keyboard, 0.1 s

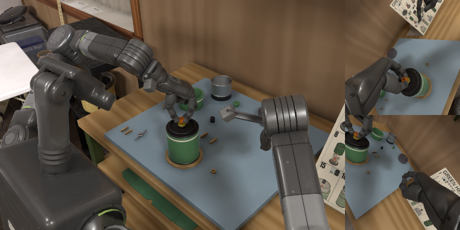R 188 560 586, -1 100 0, 33 1 94, 0, tips 33 78 95, 29 109 121, 5 40 64, -10 38 59, -22 37 54. L -9 582 786, 0 100 0, -98 0 -19, 9, tips 15 -33 124, 24 -56 126, 6 -58 125, -10 -43 56, -22 -42 51. Base. Camera 745, -4 59 81, 100 6 0

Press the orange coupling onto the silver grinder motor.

R> a11 w6 i2 q1 L> x9
